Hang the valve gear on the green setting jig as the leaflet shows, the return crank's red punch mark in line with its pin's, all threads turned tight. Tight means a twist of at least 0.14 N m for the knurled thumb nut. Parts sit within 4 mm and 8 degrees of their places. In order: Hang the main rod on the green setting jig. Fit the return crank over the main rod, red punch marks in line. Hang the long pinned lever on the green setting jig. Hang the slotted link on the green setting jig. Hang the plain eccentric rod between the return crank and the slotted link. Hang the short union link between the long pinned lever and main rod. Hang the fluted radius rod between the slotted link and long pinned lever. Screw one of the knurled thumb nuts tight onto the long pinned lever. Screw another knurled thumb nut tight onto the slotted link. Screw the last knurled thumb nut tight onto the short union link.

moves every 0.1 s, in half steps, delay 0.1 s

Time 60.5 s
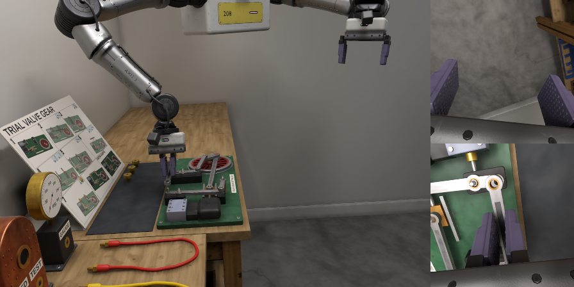C518 R460593477500596474400500500011e409485499 L594528496489599489417497555094e629493576

hold
hold
R499506501500502500500
R499512501
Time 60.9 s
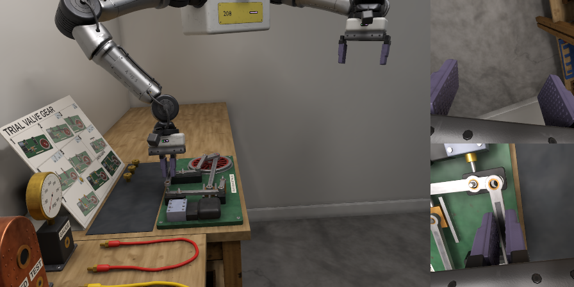C518 R460594477500596474400500500011e409486499 L594528496489599489417497555094e629493576

R499516501
R500516500
R500516500
R500516500
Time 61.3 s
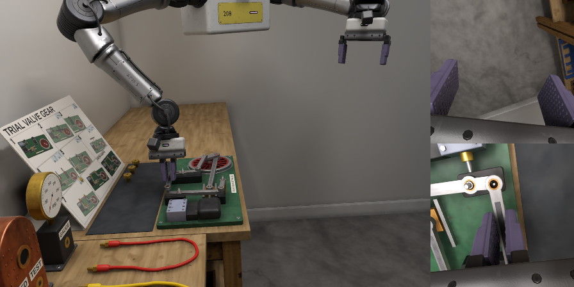C518 R460597477500596474400500501011e411488498 L594528496489599489417497555094e629493576

R500510500
hold
hold
R500500500500500500511
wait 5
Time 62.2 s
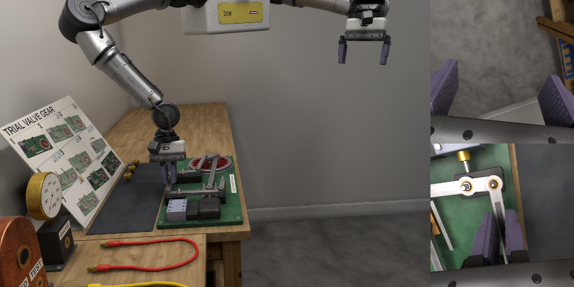C518 R460599477500596474400500501011e411489498 L594528496489599489417497555094e629493576

hold
hold
hold
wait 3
R496482504
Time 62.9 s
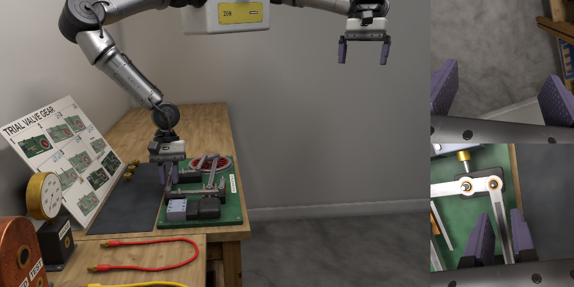C518 R460599477500596474400500501022e411489498 L594528496489599489417497555094e629493576

R487466513503500500506
R456470539508500500500
R426490570516500498512
R404500588520500500500
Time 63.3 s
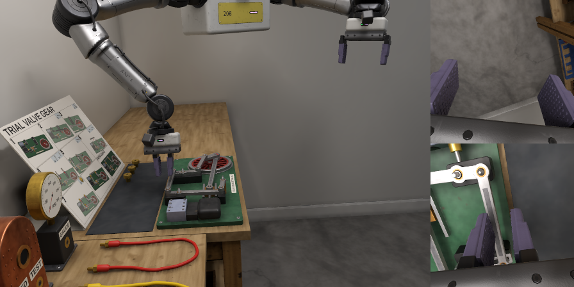C518 R452594485500598479400500501027e404483502 L594528496489599489417497555094e629493576

R402500591520500500513
R405500591520500500500
R405502591520500500504
R416508580517500500500
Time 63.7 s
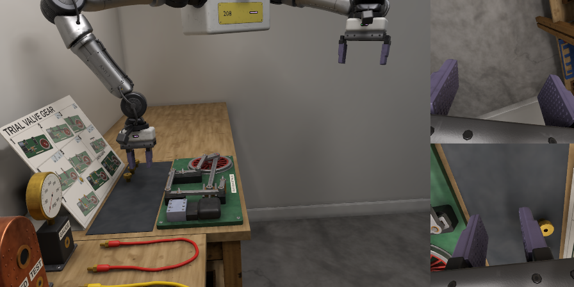C518 R432594503500600493400500501044e395475511 L594528496489599489417497555094e629493576

R433514563514500500500
R459524538
R482528519504500501500
R499522504
